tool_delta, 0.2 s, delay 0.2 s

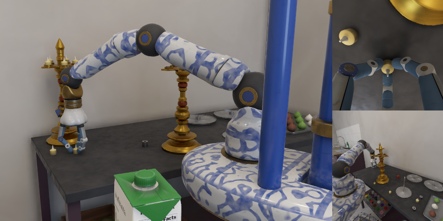R -318 424 1171, 0 100 -1, 93 0 36, 18, tips 0 -17 146, 14 8 146, -15 9 146. Base. Camera 443, 0 24 97, 100 0 0

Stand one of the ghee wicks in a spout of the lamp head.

R499501485500500500485t500502499i496497498m505497498 B500500500
